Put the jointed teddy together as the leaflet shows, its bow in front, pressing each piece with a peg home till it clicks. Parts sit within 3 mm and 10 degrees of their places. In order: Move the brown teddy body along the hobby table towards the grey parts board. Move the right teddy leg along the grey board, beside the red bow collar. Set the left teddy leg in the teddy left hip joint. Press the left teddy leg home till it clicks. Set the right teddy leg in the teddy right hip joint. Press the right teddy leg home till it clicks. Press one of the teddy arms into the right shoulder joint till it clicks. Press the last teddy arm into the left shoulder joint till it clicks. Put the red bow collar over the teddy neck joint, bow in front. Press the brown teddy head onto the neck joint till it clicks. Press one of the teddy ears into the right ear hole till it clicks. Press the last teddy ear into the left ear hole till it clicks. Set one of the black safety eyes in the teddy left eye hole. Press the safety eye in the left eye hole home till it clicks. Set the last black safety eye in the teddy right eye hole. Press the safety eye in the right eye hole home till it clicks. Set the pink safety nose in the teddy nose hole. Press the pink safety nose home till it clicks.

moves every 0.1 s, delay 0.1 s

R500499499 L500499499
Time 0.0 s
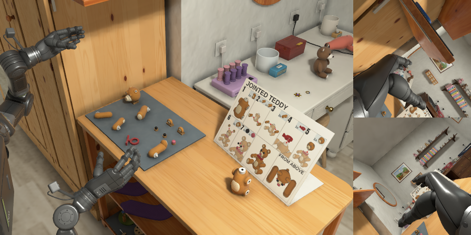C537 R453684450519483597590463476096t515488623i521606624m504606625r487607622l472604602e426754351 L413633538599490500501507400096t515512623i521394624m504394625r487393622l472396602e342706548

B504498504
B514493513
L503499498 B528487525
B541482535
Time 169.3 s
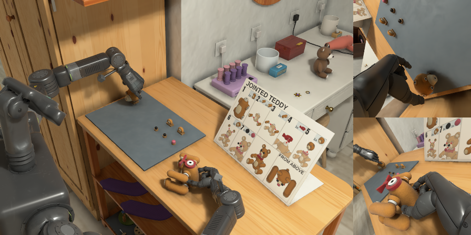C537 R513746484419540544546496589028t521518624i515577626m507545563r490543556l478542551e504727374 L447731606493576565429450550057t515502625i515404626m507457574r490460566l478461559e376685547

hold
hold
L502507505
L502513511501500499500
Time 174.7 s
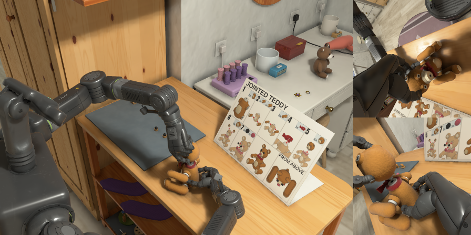C537 R513746484419540544546496589028t521518624i515577626m507545563r490543555l478542551e504727374 L508714485557576532517451586037t515488624i515418625m507455563r490457556l478458551e429677529

L501501499496497496500
L499501498493494493500t501483498i501517498
L500501498494495494500
L501502499
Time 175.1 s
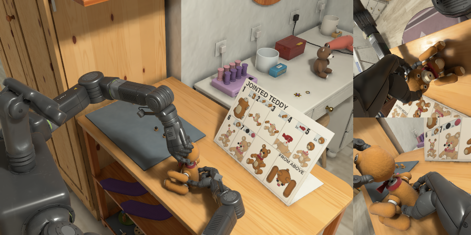C537 R513746484419540544546496589028t521518624i515577626m507545563r490543555l478542551e504727374 L507714484560574530509456590037t515488624i515418625m507455563r490457556l478458551e425680532

L503503499
L502505500t501485498i502516498
L502506500i502515498
L502506500
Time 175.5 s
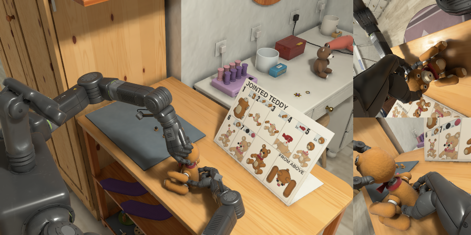C537 R513746484419540544546496589028t521518624i515577626m507545563r490543555l478542551e504727374 L507715484561574530508457590037t515489624i515419625m507455563r490457556l478458551e425680532

hold
hold
Li501513499
hold
hold
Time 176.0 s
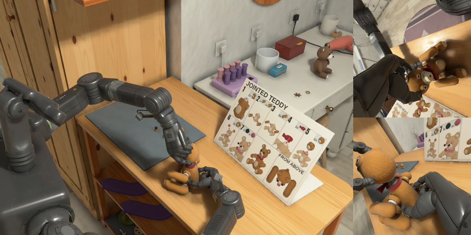C537 R513746484419540544546496589028t521518624i515577626m507545563r490543555l478542551e504727374 L507715484561574530508457590038t514489624i515419625m507455563r490457556l478458551e425681532

L502504501t503473496i502524496m500501501r500500501l501500501
L502507501t505458489i505539489r500501501
L503509500t506451484i506545484r500500501
Rt501520496 L503510501i506545484
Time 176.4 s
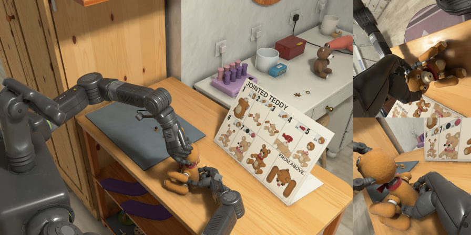C537 R513746484420540544546496589028t521518624i515578626m507545563r490543555l478542551e504727374 L507716484561573530508457590036t513489624i516420625m507456564r490457557l479458552e425681532

Rt502522495 L503512502t508450483m500499499r500499499l500500499
L503514502t510450483
Rt502521495i501481496 L503515502t510451483e488501508
Rt502520496 L503516502
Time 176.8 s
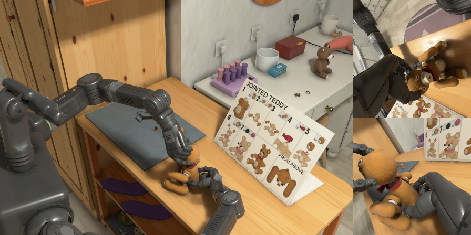C537 R513746483420540544546496589028t521518624i514578626m507545563r490543555l478542551e504727374 L507717484561573530508457590036t512488624i514421625m507455563r490457556l478458551e425682532

Rt502521495 L503515502t507451484
R503503501t503526493i503478496 L503516501
Rt502527493i503476496 L504516502
Rt502528492 L504515502
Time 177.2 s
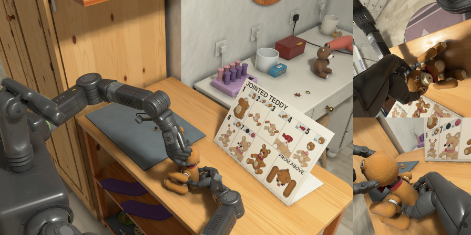C537 R513746483420540544546496589027t521519624i514578626m507545563r490543555l478542551e504727374 L507718484562573530507457590036t509489624i513422625m507455563r490457556l478458551e424682533

Rt502525493 L504514502
Rt502522495i503476496
Rt502521495i503478496 L504513502
Rt502519496i503479497
Rt500516497i502482498
Rt500514497i502483497
Rt499513498i501484498
Rt499511498i502486498 L503512502
Rt499517497i502484498 L503508502
Rt500520495i502482497 L504503502
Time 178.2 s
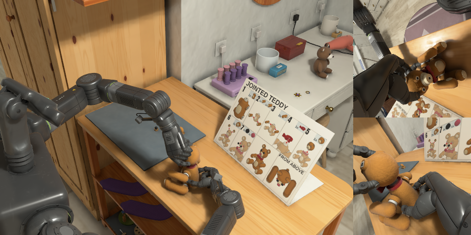C537 R513746484420540544546496589028t520518624i514578626m507545563r490543555l478542551e504727374 L507718484562573530507457590036t509489624i513422625m507455563r490457556l478458551e424682532

Rt500523495i502480497 L504499502
L504497501
Rt500519496 L503497501
Lt506453484i507546483
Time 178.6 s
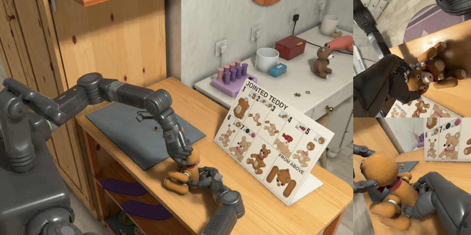C537 R513746484419540544546496589028t521518624i514578626m507545563r490543555l478542551e504727374 L508717484560574530508457590035t512487624i515420625m507455563r490457556l478458551e425681532

Rt499517497i502482497
Rt499516497i502483497
hold
Rt499515497 L502501499
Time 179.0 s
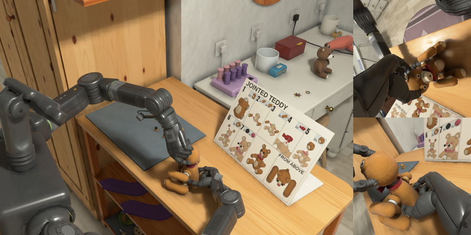C537 R513746484419540543546496589028t521518624i514577626m507545563r490543555l478542551e504727374 L508717485560574530508457590034t513486624i514419625m507455563r490457556l478458551e425681532

Lt504455485
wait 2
Rt500514498i502486498 Lt503459488i507544486
Rt500507499i501494499 Lt501480497i503521497
Rt500499500i500501500 Lt501500500i500499500
Lt500501500
Rt500498500i500501500 Lt500501500i500498500
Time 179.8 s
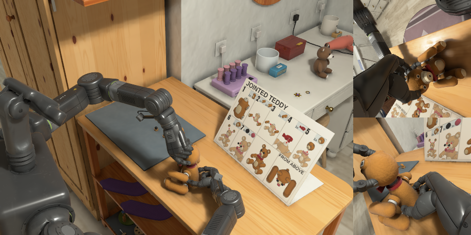C537 R513746484419540543546497589030t521516624i514579626m507545563r490543555l478542551e504727374 L508716484560574530508457590037t513488625i514417625m507455563r490457556l478458551e425681532

Rt500498500i500502500 Lt500502500i500499500
Rt500496500i500504500 Lt500504499i500497500
Rt497492500i500508500m500499505r500498504l501499504 Lt500511499i500491500m500501505r500502503l500501504
Rt496494500i501506500m500498507l500499503 Lt501513499i501487500m500502507r500501503l500501503
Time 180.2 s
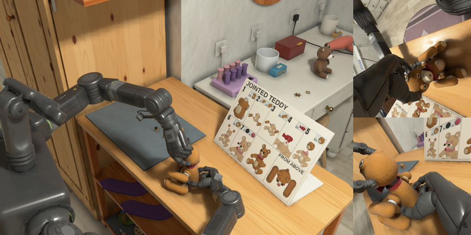C537 R513746484419540543546497589037t521512624i514583626m507544564r490543556l478541551e504727374 L508716484560574530508457590043t513492624i514413625m507455564r490457557l478459551e425681532

Rt495496500i500503500m500498508r500498507l501498506 Lt501510500i501489500m500502507r500502506l501502506
Rm500500506r500500504l500499503 Li501495500m500500506r500501503l500500503
Ri500499500m500501504r500500503l500500503 Lt501501500i501501500m500500504l500500503
Rt499500500r500500502l500500502 Li501503500m500500503r500500502l500500502
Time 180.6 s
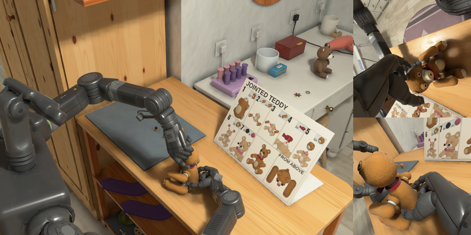C537 R513746484419540543546497589042t516508624i514586626m507543573r490541562l478540557e504727374 L508716484560574530508457590058t514502624i515403625m507456572r490459562l478460556e425681532

R508499497m499500502r500500502 L498497498t500499500r500500503
R515496493r500500502l501500502 L492489495i500501500r500500502
R522491490r500500502 L487479492r500500502l500500501
R524489489l501500501 L484473490r500500502
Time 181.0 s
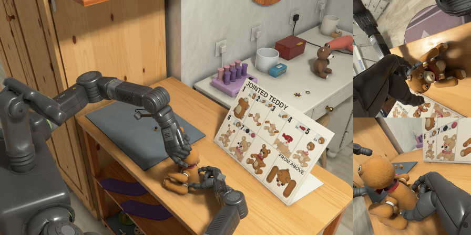C537 R517744481419540543546497589042t515508624i515586626m506543574r490541565l479540559e505725374 L504712483561574530508457590055t515501624i515406625m507457574r490459564l478460558e424678533

R520491491r500499501 L484470491
L487470492r500501501
L492479495l501501501
L498490498
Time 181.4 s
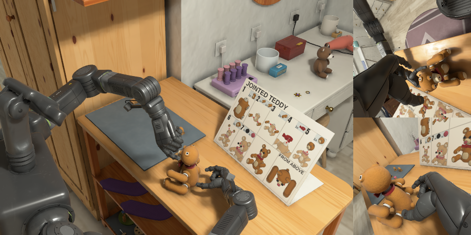C537 R522741479419540543546497589042t515508624i515586626m506543574r490540566l479539559e506723374 L498700480561574530508457590055t515501624i515406625m507457574r490460566l478460559e422673533

hold
hold
R503502500
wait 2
R503501500
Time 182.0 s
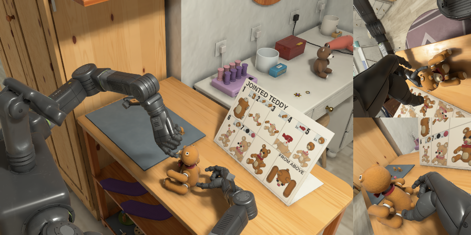C537 R522741479419540543546497589042t515508624i515586626m506543574r490540566l479539559e506723374 L498700480560574530508457590055t515501624i515406625m507457574r490460566l479461560e422672533

hold
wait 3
Lt500501501i501498501m499500507
Lt500505500i504494500m498495525
Lt501509499i506491499m498470545
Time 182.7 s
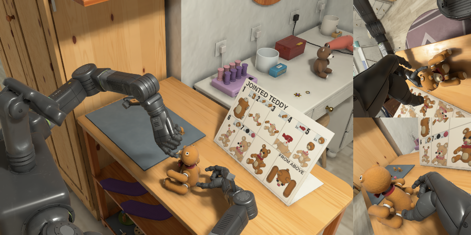C537 R522741479419540543546497589042t515508624i515586626m506543574r490540566l479539559e506723374 L498700480560574530508457590057t514502624i516404626m506457578r490460566l479461560e422672533

Lt501509499i507491499m501447543
Li504496500m503448527
Li502498500m500465506
Lm500482500
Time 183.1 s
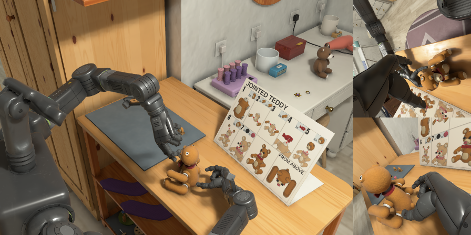C537 R522741479419540543546497589042t515508624i515586626m506543574r490540566l479539559e506723374 L498700480560574530508457590096t515512623i523394624m507406626r490460566l479461560e422672533

hold
hold
hold
R504491500t500495500i500505500 L502504506500495499500t499492501i500504501m500504499
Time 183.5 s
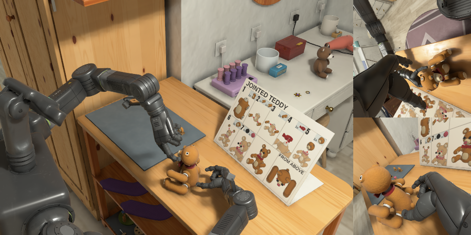C537 R522741479419540543546497589042t515508624i515586626m506543574r490540566l479539559e506723374 L498700480560574530508457590096t516512623i523394624m506394626r490460566l479461560e422672533

R506478500500500501500t500489500i500510500 L501507513501490497500t499487501i500509501m500510499
R509465499501499505500i500510500 L500510520501486495500t500485501i500512501m500511500e472500516
R511461499502498508500t500493500 L500512523501483494500t500488500i500512500m500513500
R510458499502498509500e508481503 L500512526501481494500t500488500i500511500m500513501
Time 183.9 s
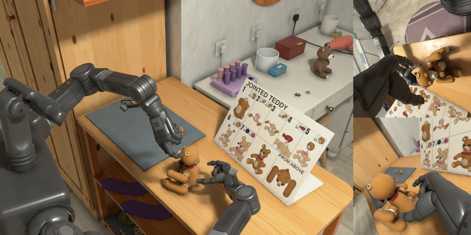C537 R524730479418537543546498589056t515498624i515596626m506543574r490540566l479539559e509719374 L497702486559570539493456589079t515498624i523405626m506404625r490460566l479461560e417672536

R506460501502498509500e508482502 L500513528501480494500t500486500i500511500m500512500
R495476505 L500512528501480494500t500485500i500512500m500512500
R487493508 L501513527501481494500t500488500i500511500m500512500
R489501507 L501512527502481494500t500491500i500512500m500512500
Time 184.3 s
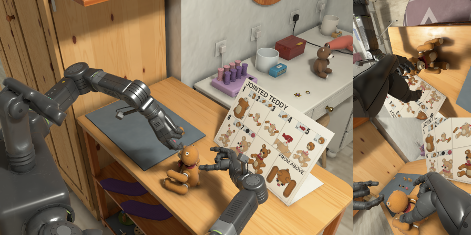C537 R523717480414528542544500590058t515496624i515597626m506543574r490540566l479539559e510715375 L496706498551565556465457583048t515482624i523419626m506419625r490460566l479461560e412675539

L501512528502480494500t500492500i500512500m500512500
L501511528502480494500t500497499i500503499m500502499
L501512529501480494500t502482495i499509498m500509497r500499498l500499498
L501512529501480494500t500498500i500503500m500503500r499500500l500499500
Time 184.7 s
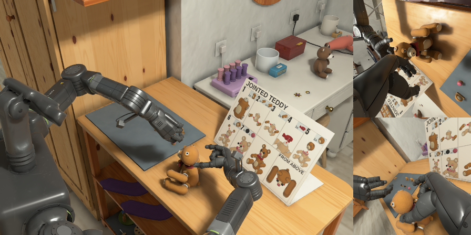C537 R520717481414528542544500590058t515496624i515597626m506543574r490540566l479539559e510715375 L496711510539560570440459569029t515474624i523430625m506430625r490460566l479461560e409678541

L501512529502480494500t501490497i500507499m500507498r500500499l500500499
L501511528502481494500t499507502i501498501m500498501r500500501l500501501
L501512529502480494500t500496500i500502500m500502500
L501511529502480494500t501486496i499507498m500507498r500499498l500500498e487505505
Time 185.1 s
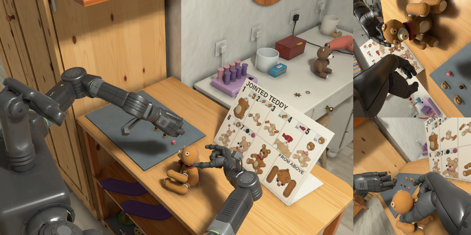C537 R520717481414528542544500590058t515496624i515597626m506543574r490540566l479539559e510715375 L495715522524556579421464549018t516467623i523435625m506435624r490460565l479461559e408681541

L501511530502480494500t500504501i500500501m500500501r500500501l500500501
L502510529502480494500i501497501r500500501l500500501
L502512530501480494500
L502512530501480494500
